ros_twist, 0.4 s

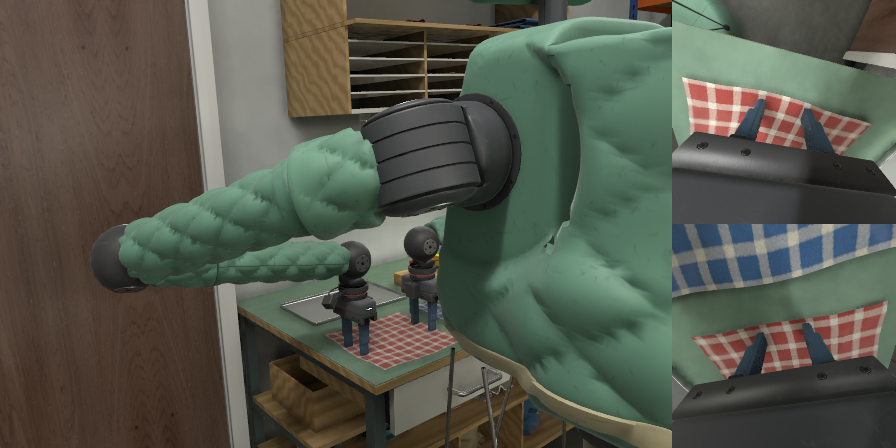R 556 -198 814, 0 0 -100, -100 -2 0, 51. L 555 17 814, 0 0 -100, 100 2 0, 51. Base. Camera -430 707 1346, 82 -54 -19, -56 -83 -6

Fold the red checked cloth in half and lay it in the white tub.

right_twist: {linear: {x: 0.000, y: 0.000, z: -0.002}, angular: {x: 0.00, y: 0.00, z: 0.00}}
right_gripper: {position: 0.044}
left_twist: {linear: {x: 0.002, y: 0.000, z: -0.002}, angular: {x: -0.01, y: 0.00, z: 0.00}}
left_gripper: {position: 0.047}
cmd_vel: {linear: {x: 0.000, y: 0.000}, angular: {z: 0.000}}
